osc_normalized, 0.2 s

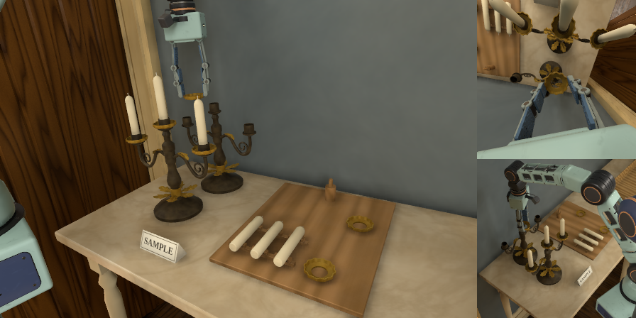R 559 192 304, 0 -1 -100, -64 77 -1, 54. Camera 74 -523 428, 61 70 -37, 73 -68 -8

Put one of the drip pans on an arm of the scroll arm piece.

[0.083, 0.271, -0.018, 0.006, 0.003, 0.163, 0.35]
